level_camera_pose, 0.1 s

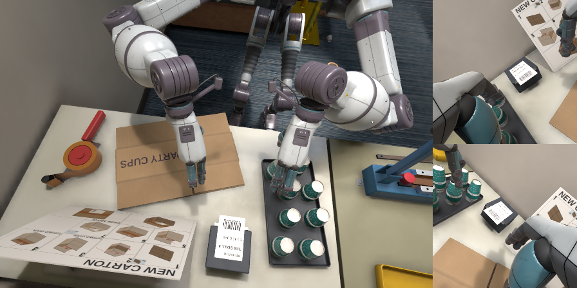R -43 620 273, -2 99 12, 17 12 -98, 119, tips 21 -14 152, 30 130 154, 6 130 155. L 199 617 250, 0 100 0, 20 0 98, 119, tips 22 14 152, 30 -130 154, 6 -130 154. Base. Camera 784, 3 89 45, 100 -3 0
R489655318498599512517512402119t500500500i500500500m500500500 L550654312500600500520500598119t500500500i500500500m500500500 B500500500

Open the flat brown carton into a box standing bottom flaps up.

L549654313500600500520500598119 B509470475
